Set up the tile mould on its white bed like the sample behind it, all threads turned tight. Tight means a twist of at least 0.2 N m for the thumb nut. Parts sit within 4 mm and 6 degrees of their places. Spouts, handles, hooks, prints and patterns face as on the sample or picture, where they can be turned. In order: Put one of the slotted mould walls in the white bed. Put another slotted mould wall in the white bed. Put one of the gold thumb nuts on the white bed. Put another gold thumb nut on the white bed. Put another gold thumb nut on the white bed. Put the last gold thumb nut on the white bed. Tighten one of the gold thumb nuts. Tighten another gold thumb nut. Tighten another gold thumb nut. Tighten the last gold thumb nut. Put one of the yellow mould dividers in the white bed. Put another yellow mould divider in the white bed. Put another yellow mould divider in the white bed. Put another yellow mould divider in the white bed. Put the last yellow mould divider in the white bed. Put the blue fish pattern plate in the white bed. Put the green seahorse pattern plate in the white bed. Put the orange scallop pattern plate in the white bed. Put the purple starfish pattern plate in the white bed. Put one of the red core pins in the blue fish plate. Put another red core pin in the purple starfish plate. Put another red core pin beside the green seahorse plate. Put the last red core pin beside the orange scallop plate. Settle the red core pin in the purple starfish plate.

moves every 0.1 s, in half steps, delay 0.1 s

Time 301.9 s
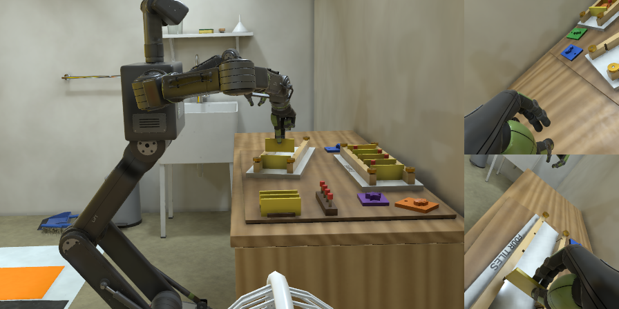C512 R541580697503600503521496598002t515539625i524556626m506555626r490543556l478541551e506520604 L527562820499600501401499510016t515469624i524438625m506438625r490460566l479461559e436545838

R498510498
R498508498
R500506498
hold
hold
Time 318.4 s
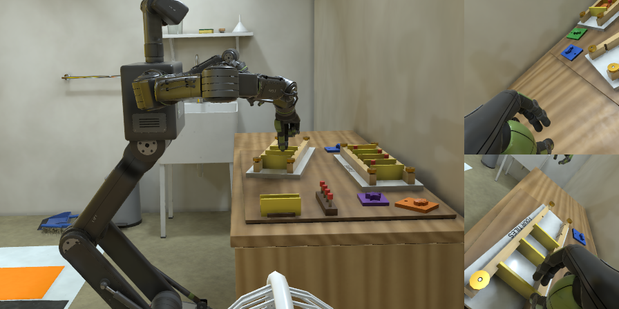C512 R541581670503600502515497599017t515531624i524563625m506563625r490540566l479539560e491524588 L527562820499600501401499510016t515469624i524438625m506438625r490460566l479461559e436546838

R486498392498494502500
R486498394498496502500
R486498394498496500500
R486498392498494500500e447506473
R486498392498494502500e450500478
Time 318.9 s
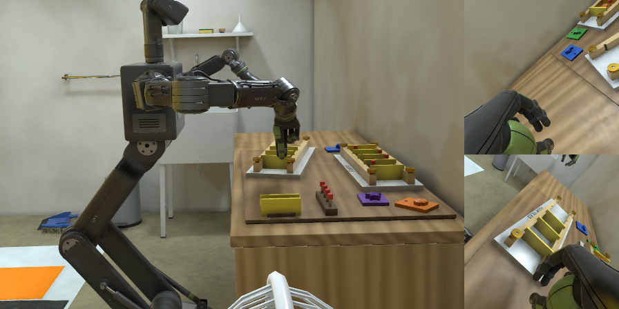C512 R538581644502600502511498599017t515531624i524563625m506563625r490540566l479539560e477528579 L527562819499600501401499510016t515469624i524438625m506438625r490460566l479461559e436546838

R486500394498494502500
R486500394498494500500
R488498394500494500500
R488500394498494502500
R487498396498496502500
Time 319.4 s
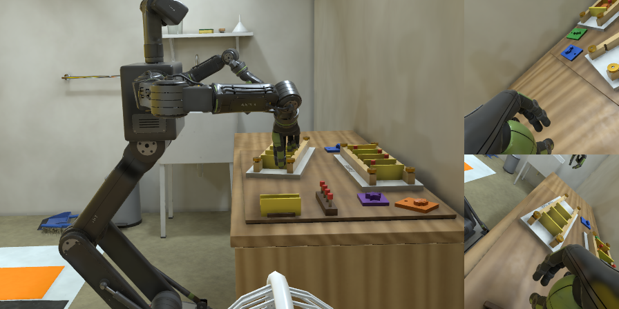C512 R534581614501600502506498600017t515531624i524563625m506563625r490540566l479539560e465530574 L527562819499600501401499510016t515469624i524438625m506438625r490460566l479461559e436546838

R487498396498496500500
R487500396498496500500
R488506402498496500500e500498502
R491514414498496500500e509496502
R493520442
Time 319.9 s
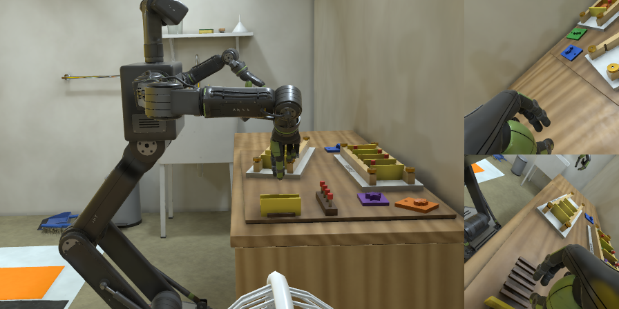C512 R531582587501600501502499600017t515531624i524563625m506563625r490540566l479539560e461531573 L527562819499600501401499510016t515469624i524438625m506438625r490460566l479461559e436545838

R496524472498498500500
R498516492
R500504498
R500498500
hold
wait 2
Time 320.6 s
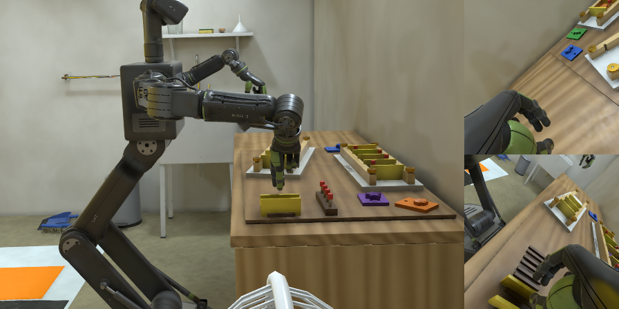C512 R530586581501600500501500600017t515531624i524563625m506563625r490540566l479539560e463531573 L527562819499600501401499510016t515469624i524438625m506438625r490460566l479461559e436545838

hold
R501498504
hold
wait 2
R498512500500500502500
R498524500
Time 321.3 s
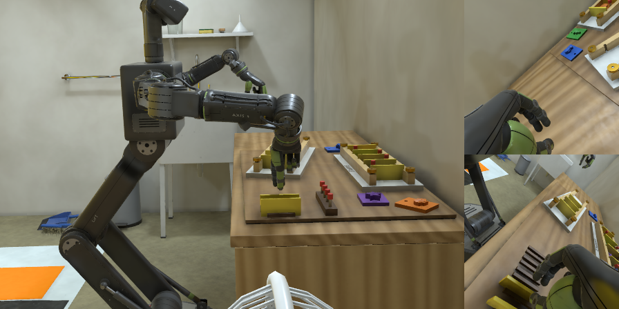C512 R531587581501600500501500600017t515531624i524563625m506563625r490540566l479539560e463531574 L527562819499600501401499510016t515469624i524438625m506438625r490460566l479461559e436545838

R498526500
R498522498
R498520498
R498516500t500505500i500495500m500495500
R500510500
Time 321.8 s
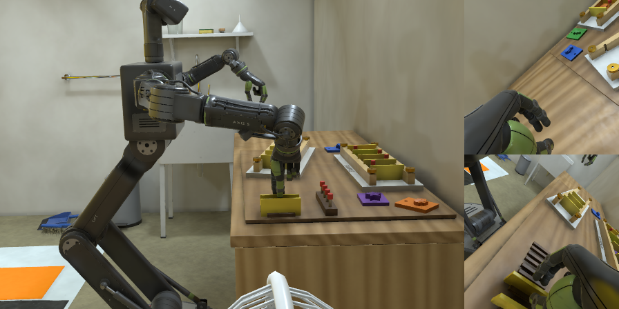C512 R530593581500600500501500600017t515531624i524563625m506563625r490540566l479539560e464533574 L527562819499600501401499510016t515469624i524438625m506438625r490460566l479461559e436545838

R500504500i500494500m500495500
Rt500504500i499494500m500495500
Rt500504500i500494500m500495500
Rt500504500i500494500m500495500
Rt500501499i500498499m500499499
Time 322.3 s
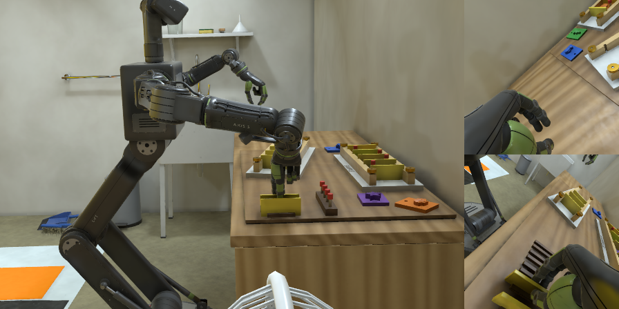C512 R530594581500600500501500600004t515536625i524555626m506555626r490540566l479539560e464533574 L527562819499600501401499510016t515469624i524438625m506438625r490460566l479461559e436545838

Rt501506498i499497498m500498499r500500499l500500499
R498498500t501511496i498495497m499497498r500500497l500500497
R498486500t501513496i498494498m499496498l501500497
R500472500m499495498r500500497
R498468500r500500497l501501497
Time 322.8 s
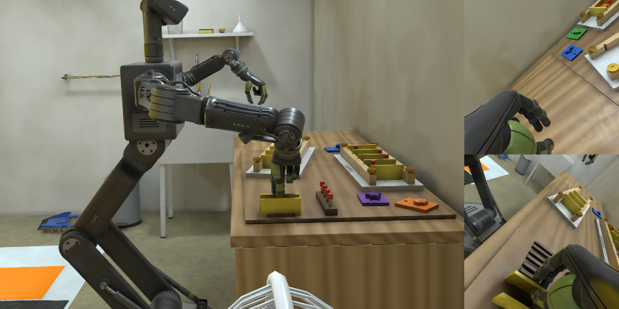C512 R530594581500600500501500600002t515537624i524554626m506555625r490540564l479539558e464533574 L527562819499600501401499510016t515469624i524438625m506438625r490460566l479461559e436545838

R498472500
R498482500m500495497r500500497
Rr500500497l500500498
hold
Rr500501497l500500498
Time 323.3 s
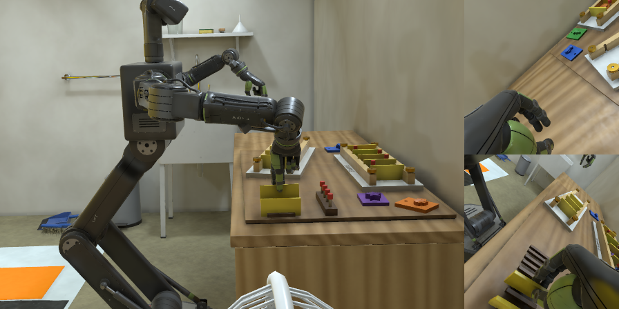C512 R530588581500600500501500600002t515538624i524554626m506555625r491540560l479540554e463532574 L527562819499600501401499510016t515469624i524438625m506438625r490460566l479461559e436545838

R500496500
R500484502
R499466506i499493497r499501499l500501499
R501444522500502500500
R505434542500504500500
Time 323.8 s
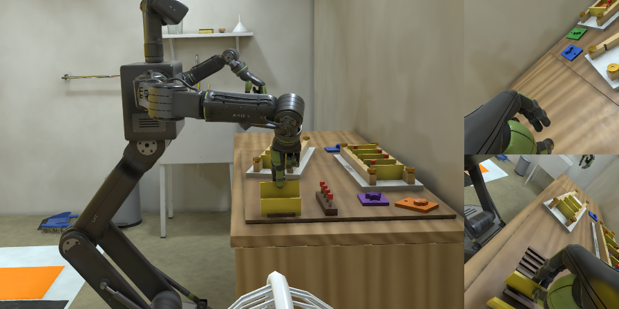C512 R530585582500600500501500600002t515538624i524554626m506555625r490541557l479540552e463531573 L527562819499600501401499510016t515469624i524438625m506438625r490460566l479461559e436545838

R510448570502504500500i498494498r500501499l500501499
R510472592502504502500e498490502
R513488602502504502500e507490503
R513496604502504500500e511494504
R514498606502506500500
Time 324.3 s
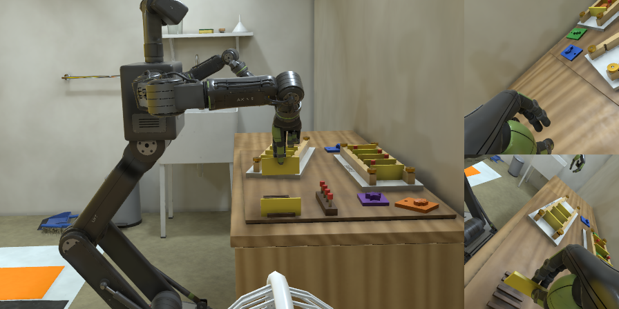C512 R533574601499600501504499600002t515538624i524554626m506555625r490542556l478541551e463529573 L527562819499600501401499510016t515469624i524438625m506438625r490460566l479461559e436545838

R511498604502506500500
R511498604502506500500
R513500604502506500500
R514500606502506500500e541486517
R513498604502506500500
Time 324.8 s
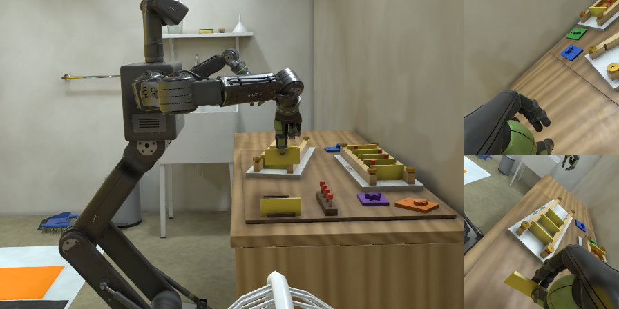C512 R537574630499600502510498600002t515538624i524554626m506555625r490542556l478541551e470528576 L527562819499600501401499510016t515469624i524438625m506438625r490460566l479461559e436545838

R511496604502506500500
R511498602502506500500
R513498602502506500500
R513498602502506500500e558484540
R511498604502506500500e562480550
